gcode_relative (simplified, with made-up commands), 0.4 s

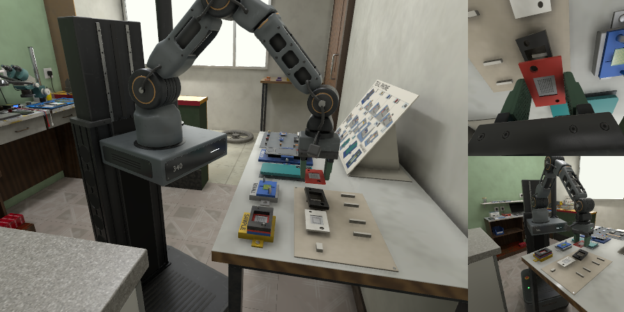R 520 114 80, 1 0 -100, -92 -40 -1, 50. Base. Camera 718 -558 386, -52 77 -37, 83 56 1

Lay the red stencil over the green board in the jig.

G91 G1 X-76.1 Y-34.7 Z-5.2 A0.0 B0.0 C0.0 S46.4
